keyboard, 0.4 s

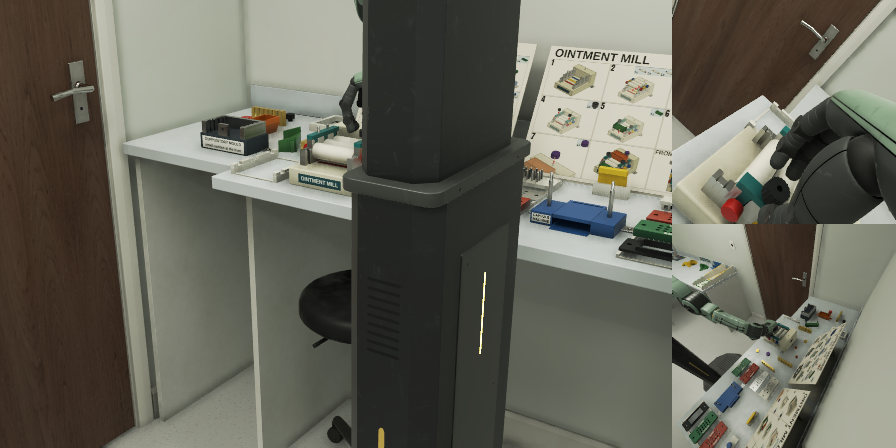R 60 404 1669, -16 98 6, -91 -17 38, 36, tips 20 28 149, 31 83 150, 8 83 149, -14 48 79. Base. Camera 533, 0 35 94, 100 1 0

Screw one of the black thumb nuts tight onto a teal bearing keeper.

> x1
